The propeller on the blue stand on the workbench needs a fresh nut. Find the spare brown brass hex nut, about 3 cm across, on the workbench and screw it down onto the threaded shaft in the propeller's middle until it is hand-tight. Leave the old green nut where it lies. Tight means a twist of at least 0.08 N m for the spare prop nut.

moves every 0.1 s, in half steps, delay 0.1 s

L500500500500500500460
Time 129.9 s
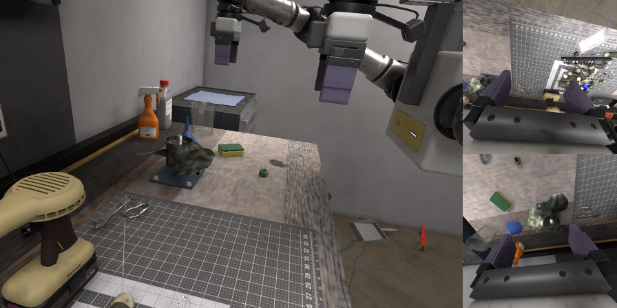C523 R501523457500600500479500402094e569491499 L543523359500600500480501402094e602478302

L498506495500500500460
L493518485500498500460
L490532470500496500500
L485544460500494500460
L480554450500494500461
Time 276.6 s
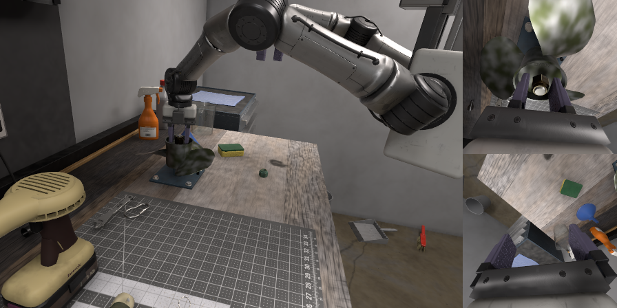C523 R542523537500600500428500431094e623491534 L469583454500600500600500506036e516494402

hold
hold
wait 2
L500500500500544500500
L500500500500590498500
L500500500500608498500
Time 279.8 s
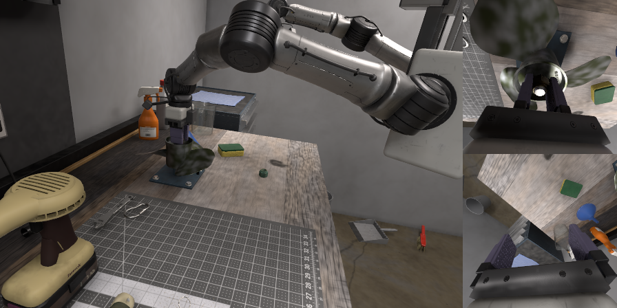C523 R542523537500600500428500431094e623491534 L469584454500600500535500594026e512505392

hold
L500500502500492500500
L500500502500456500500
L500498500500414500500
L500498500500394500500e506478515
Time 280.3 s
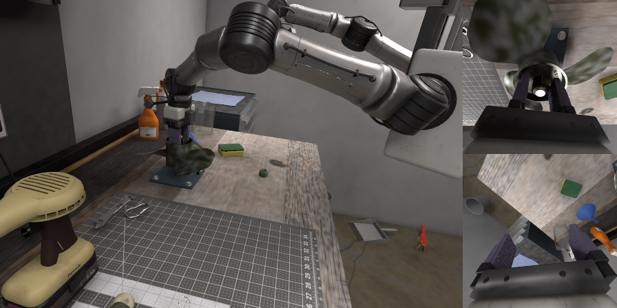C523 R542523537500600500428500431094e623491534 L469584454501600500533500594036e512505392

L500500500500390500500
L500500502498390500500
L502500500498392500500
L500500500500392500500
L500500500500390500500e509478520
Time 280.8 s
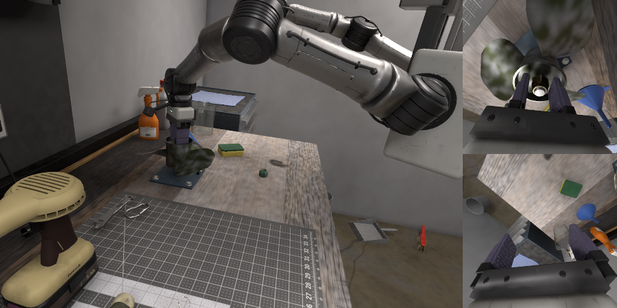C523 R542523537500600500428500431094e623491534 L469584454500600500439500580036e513500396

L500500500500390500500
L500500500500392500500
L500500498500392500500e502492510
L500500500498390500500e500500500
L500500500498390500500
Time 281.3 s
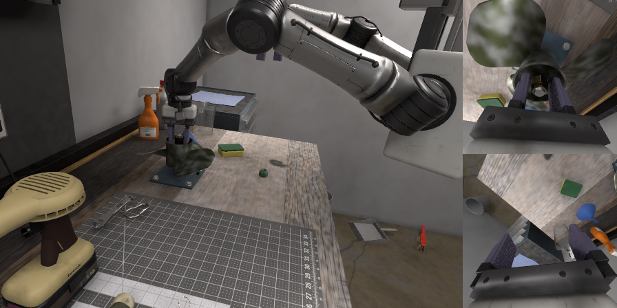C523 R542523537500600500428500431094e623491534 L469584454500600500400500491036e515495401

L500500500500392500500e500500500
L500500502500390500500e499504494
L500502500500390500500
L500500500500390500500e500500498
L500498500500392500500e499502496
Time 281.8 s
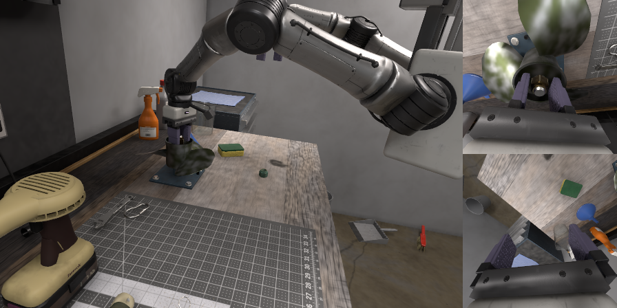C523 R542523537500600500428500431094e623491534 L469584454500600500454500411036e515495401

L500500498500392500500e500502498
L500500500500392500500e500500500
L500500500500390500500e500498502
L500500500498390500500e500502498
L500500500498390500500
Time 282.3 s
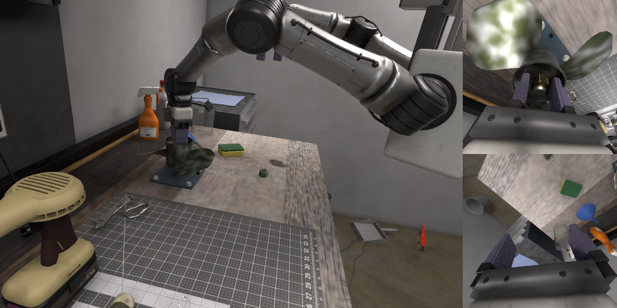C523 R542523537500600500428500431094e623491534 L469584454501600500551500414036e515495401

L500500500500390500500e500500500
L500500502500392502500e499502496
L500500498500400500500e500500498
L500500500500436500500
L500500500500476500500
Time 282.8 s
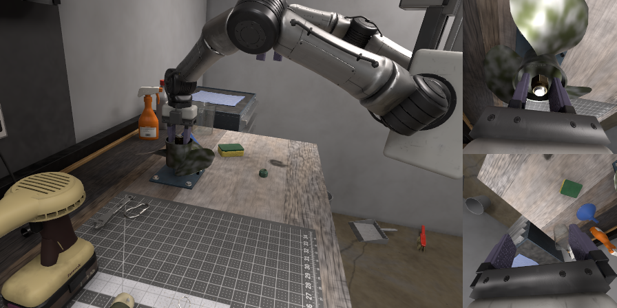C523 R542523537500600500428500431094e623491534 L469584454501600500600499495036e515495401

hold
L500500500500500500485
hold
hold
hold
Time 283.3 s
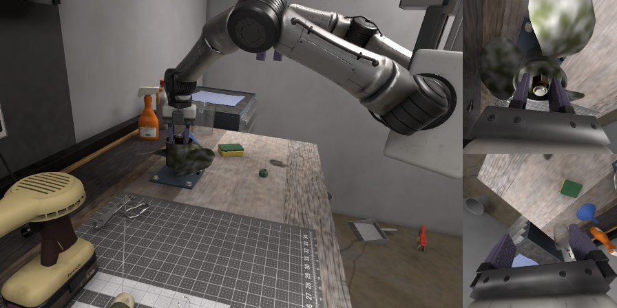C523 R542523537500600500428500431094e623491534 L469584454500600500600500506030e515495401

hold
hold
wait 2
L500500500500544500500
L500500500500590500500
L500500500500608500500
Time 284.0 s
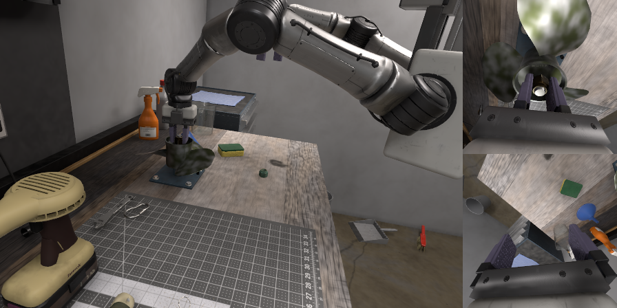C523 R542523538500600500428500431094e623491534 L469584454500600500599500484026e515496400

L500500500500608500500
L500500500500610500500
L500500500500610500500
L500500500500608500500
L500500500500608500500
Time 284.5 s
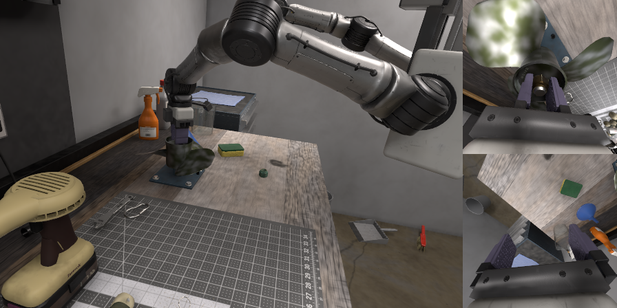C523 R542523537500600500428500431094e623491534 L469584454500600500548500412026e513501395

L500500500500610500500
L500500500500610500500
L500500500500608498500e500502500
L500500498500610498500
L500500498500610500500e500498500
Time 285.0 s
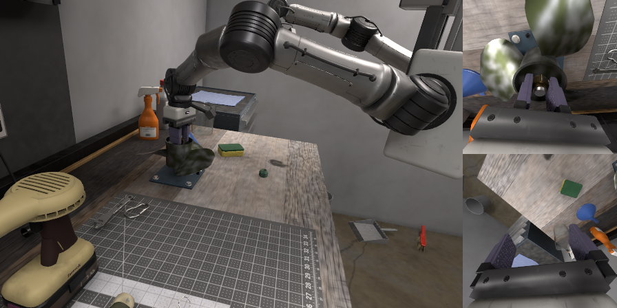C523 R542523537500600500428500431094e623491534 L469584454500600500444500417026e512505393

L500500498500610500500e500496502
L500500498500608498500
L500500498500608500500e500500500
L500500498500610500500
L500500498500610500500e500502498
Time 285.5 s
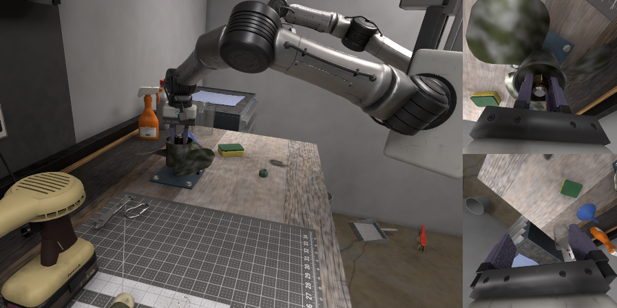C523 R542523538500600500428500431094e623491534 L469584454500600500400500504026e512505392

L500500498500610500500e499496506
L500500498500608500500
L500500498500608500500e500500500
L500500498500610500500e500498502
L500500498500610500500
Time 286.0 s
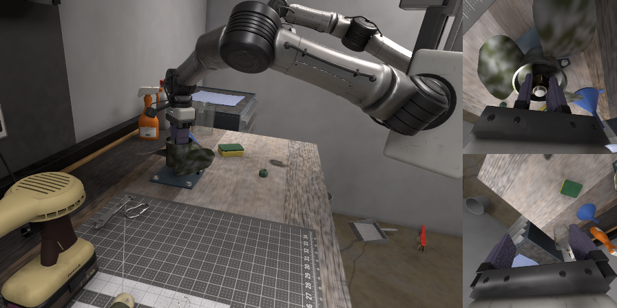C523 R542523538500600500428500431094e623491534 L469584454500600500450500586026e512505392

L500500498500610500500e499500502
L500500498500608500500
L500500498500602500510
L500500498500566500500
hold
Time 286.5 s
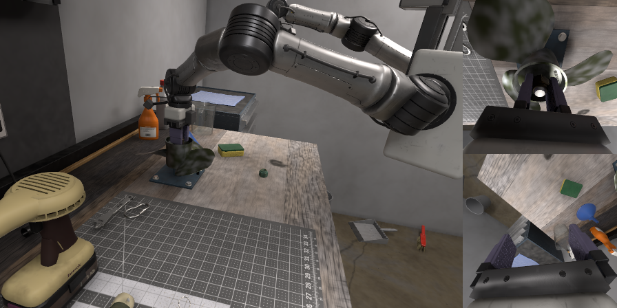C523 R542523538500600500428500431094e623491534 L469584454500600500541500591026e512506391

hold
hold
hold
L500500502498492500500
L500500502498456500500
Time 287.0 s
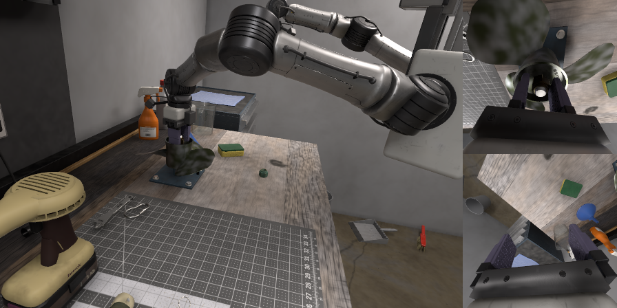C523 R542523537500600500428500431094e623491534 L469584453500600500545500589036e512506391

L500498500500416500500
L498498500500396500500e505480513
L500500500500392500500
L500500500500390500500
L500500500500390500500
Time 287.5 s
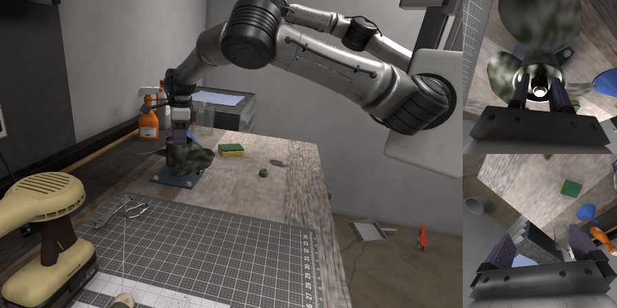C523 R542523537500600500428500431094e623491534 L469584454500600500476500597036e513503394

L500500500500390500500e507478519
L500500500500390500500
L500500500500390500500
L500500500500392500500
L500500500500392500500
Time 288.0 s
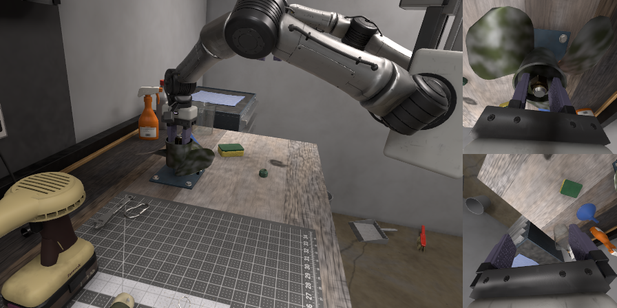C523 R542523537500600500428500431094e623491534 L469584454500600500402500521036e514498398

L500500500498390500500e505490513
L500500500498390500500e500500502
L500500500500392500500
L500500500500392500500e500500500
L500500500500392500500e499504496
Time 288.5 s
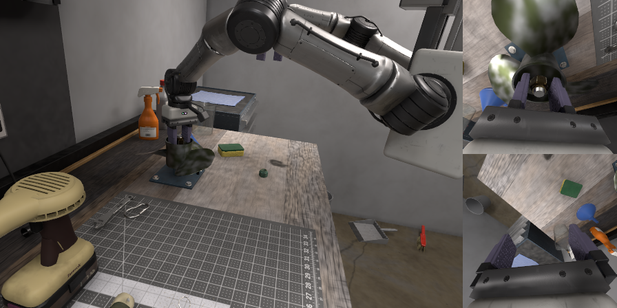C523 R542523537500600500428500431094e623491534 L469584454500600500430500429036e515495401

L500500500500390500500e500502498
L500500500500390500500e500500498
L500500500500392500500e500498502
L500500500500392500500e500500500
L500500500500390500500e500502498
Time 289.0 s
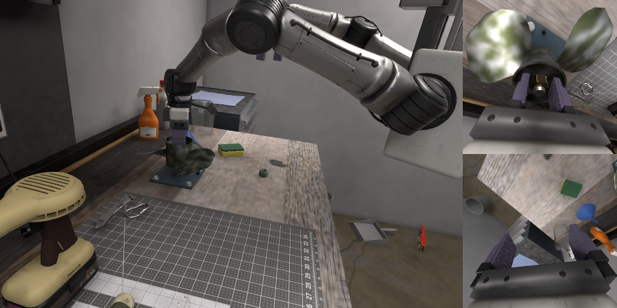C523 R542523537500600500428500431094e623491534 L469584454501600500513500401036e515496401

L500500500500390500500e500498502
L500500500500390500500e500500500
L500498500498392500500e499504494
L500500500498392500500
L500500500500398500500e504490509
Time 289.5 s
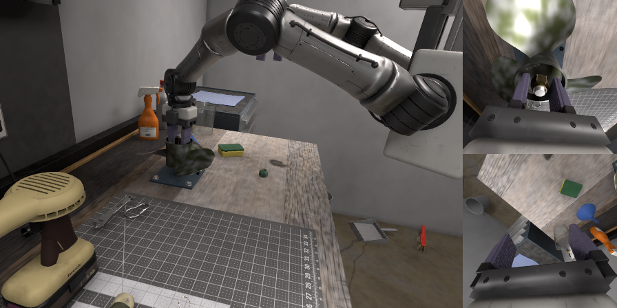C523 R542523537500600500428500431094e623491534 L469584454501600500594499467036e515496400

L500500500500434502500
hold
hold
L500500500500500500485
hold
hold
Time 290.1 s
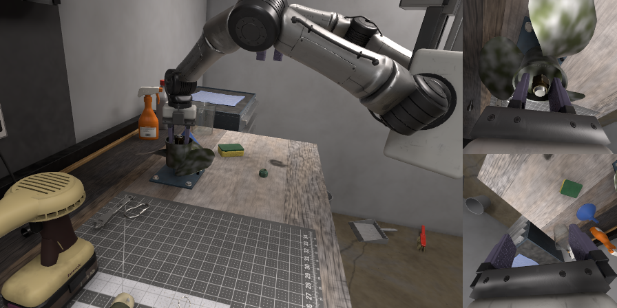C523 R542523537500600500428500431094e623491534 L469584454500600500600500506036e516494402

hold
hold
hold
hold
hold
L500500500500546500500
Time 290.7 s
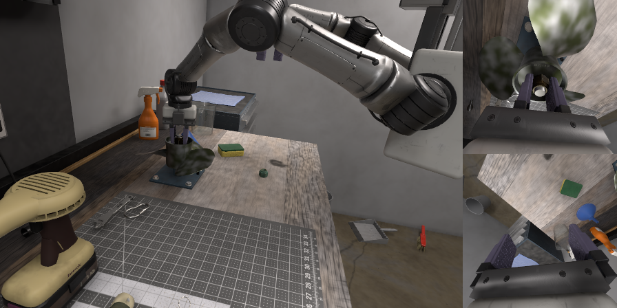C523 R542523537500600500428500431094e623491534 L469584454500600500600500506026e516494402

L500500502500590500500
L500500502500608500500
L500500502500608500500
L500500502500608498500
L500500500500610498500
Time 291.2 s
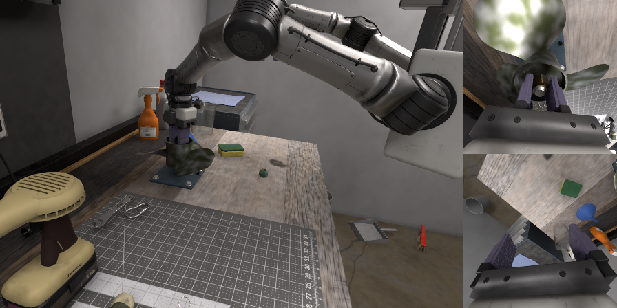C523 R542523537500600500428500431094e623491534 L469584454500600500572500431026e514499397

L502500500500610498500
L502500500500608498500
L502500500500610498500
L502500500500610498500
L502500500500608498500e499506496
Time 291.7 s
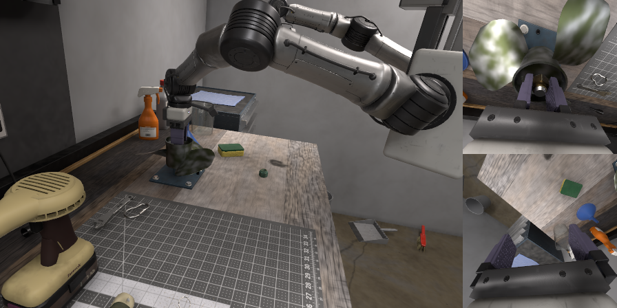C523 R542523538500600500428500431094e623491534 L469584454500600500490500400026e512504393

L501500498500608498500e500498502
L501500498500610498500
L501500498500610498500e500498502
L501500498500608498500
L501500498498608500500e500502498
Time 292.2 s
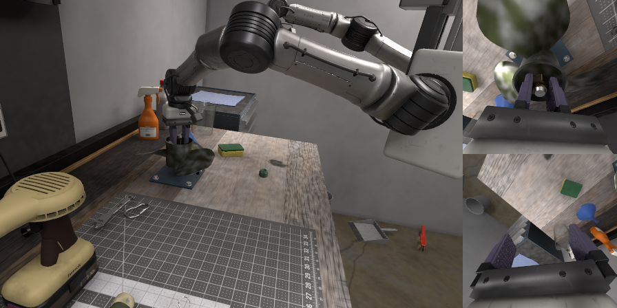C523 R542523538500600500428500431094e623491534 L469584454500600500411500455026e512505393

L501500496498610500500e500496502
L499500496498606499500
L499500496498590500500
L499500496500574500500e503492503
L499500496500558500500
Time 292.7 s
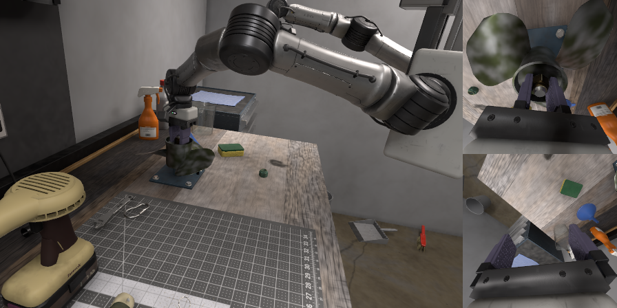C523 R542523538500600500428500431094e623491534 L469584454500600500415500552026e512506392

L497500497498544500500
L497500497498524500500
hold
hold
L500500498500504500510
hold
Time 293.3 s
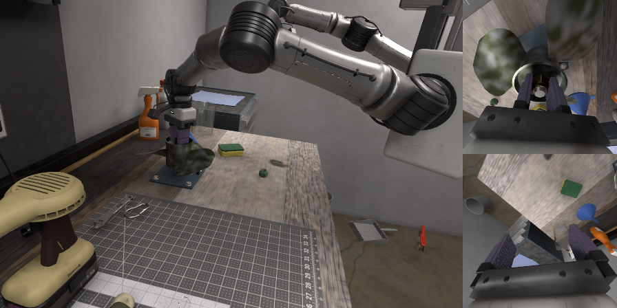C523 R542523538500600500428500431094e623491534 L469584454500600500430500572027e512505393

hold
hold
L500496500
L500484500
L500470500
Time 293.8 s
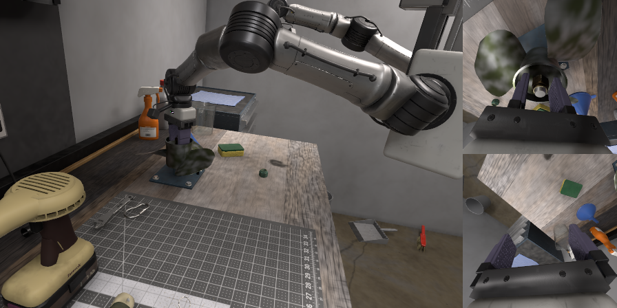C523 R542523537500600500428500431094e623491534 L469584454500600500431500573037e512505392

L498452500
L498436500500500500540
L500420500500500500540
L500412500500500500540
L500416500500500500540
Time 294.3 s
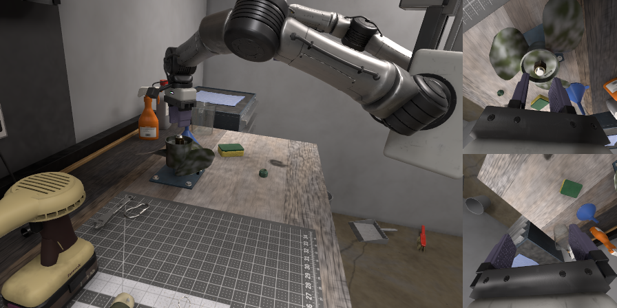C523 R542523537500600500428500431094e623491534 L469567454500600500431500573039e514499390

L500428500500500500540
L500446500500500500540
L500462500500500500532
L500480500
hold
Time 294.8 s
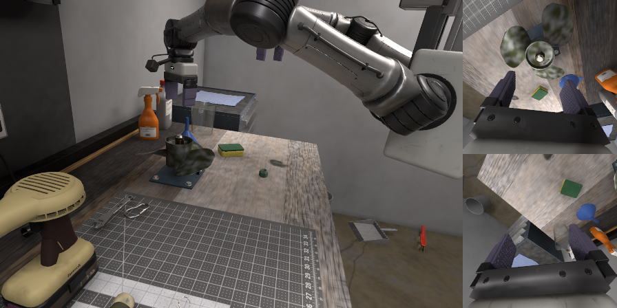C523 R542523537500600500428500431094e623491534 L469552454500600500432500573084e517493388

hold
hold
hold
hold
hold
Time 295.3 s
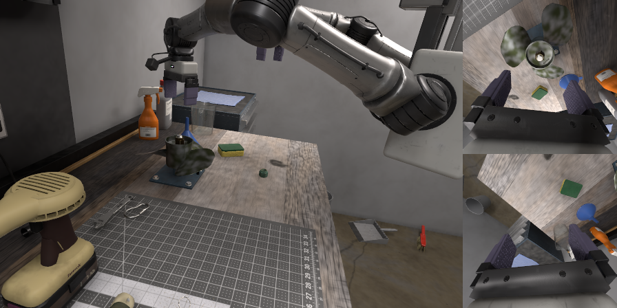C523 R542523537500600500428500431094e623491534 L469552454500600500432500573094e517492388

hold
hold
hold
hold
hold
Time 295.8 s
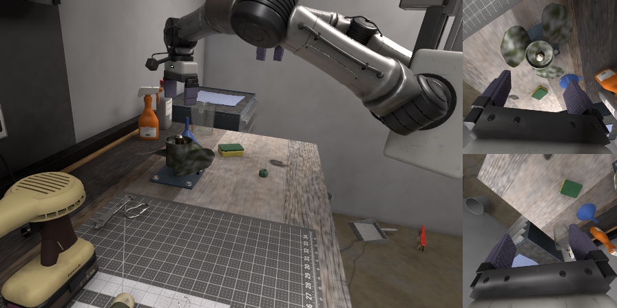C523 R542523537500600500428500431094e623491534 L469552454500600500432500573094e517492388

done
